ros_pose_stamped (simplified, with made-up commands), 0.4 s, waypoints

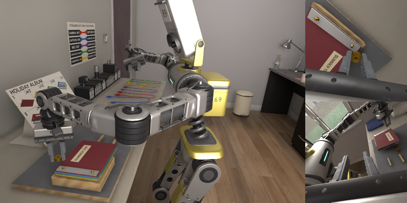R 280 -153 335, -2 97 -25, 93 -7 -36, 35. L 525 275 118, 0 0 -100, 97 26 0, 23. Base. Camera 262 888 545, -7 -94 -34, -100 6 4
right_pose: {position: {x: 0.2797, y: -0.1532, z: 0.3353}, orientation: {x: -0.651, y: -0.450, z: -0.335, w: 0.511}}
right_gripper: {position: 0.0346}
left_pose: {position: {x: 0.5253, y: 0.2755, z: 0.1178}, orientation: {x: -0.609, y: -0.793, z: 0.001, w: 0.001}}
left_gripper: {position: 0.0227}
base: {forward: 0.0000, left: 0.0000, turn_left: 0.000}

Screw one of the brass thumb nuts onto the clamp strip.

right_pose: {position: {x: 0.2798, y: -0.1532, z: 0.3353}, orientation: {x: -0.651, y: -0.450, z: -0.335, w: 0.511}}
left_pose: {position: {x: 0.5167, y: 0.2747, z: 0.1171}, orientation: {x: -0.492, y: -0.871, z: 0.000, w: 0.000}}
left_gripper: {position: 0.0000}
base: {forward: -0.0002, left: 0.0000, turn_left: 0.000}
